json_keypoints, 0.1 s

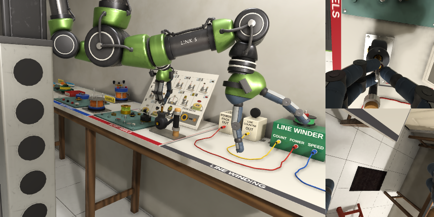R 235 -555 185, 19 -55 -82, 46 -68 56, 126, tips 0 -75 146, 12 74 147, -12 74 147. L 482 7 137, 0 0 -100, 100 4 0, 0, tips 0 9 146, 12 -8 146, -12 -8 147. Base. Camera -327 -747 338, 72 67 -21, 69 -72 7
{"right": {"points": [212.7, -489.5, 282.8, 201.2, -505.1, 143.6, 268.8, -605.0, 225.9], "thumb": [0.0, -74.9, 145.6], "index": [11.5, 73.7, 146.7], "middle": [-11.5, 73.7, 146.7]}, "left": {"points": [482.1, 6.5, 257.5, 492.2, 7.1, 137.5, 472.2, 6.2, 137.5], "thumb": [0.0, 9.2, 145.6], "index": [11.5, -7.9, 146.0], "middle": [-11.5, -7.8, 146.7]}, "base": [0.0, 0.0, 0.000]}

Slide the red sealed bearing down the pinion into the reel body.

{"right": {"points": [212.6, -489.5, 282.7, 201.1, -505.1, 143.6, 268.7, -605.1, 225.9], "index": [11.5, 73.6, 146.8], "middle": [-11.5, 73.6, 146.8]}, "left": {"points": [481.9, 6.8, 249.5, 492.0, 7.3, 129.5, 472.0, 6.4, 129.5], "thumb": [0.0, 9.1, 145.6], "index": [11.5, -7.6, 145.9], "middle": [-11.5, -7.7, 146.8]}, "base": [0.0, 0.1, 0.000]}
